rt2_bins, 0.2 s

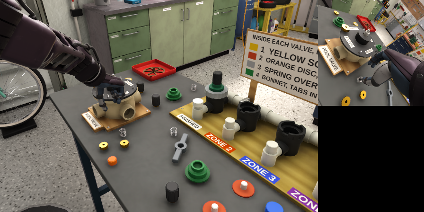R 356 -318 113, 0 1 -100, 100 9 0, 36, tips 12 15 104, 20 63 105, 6 64 105, -8 34 55, -18 34 49. Base. Camera -13 -812 471, 65 55 -53, 62 -78 -5

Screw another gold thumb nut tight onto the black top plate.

0 117 102 107 129 128 105 140 128 128 128 128 128 128 128 128 128 128 128 128 129 127 129 128 128 128
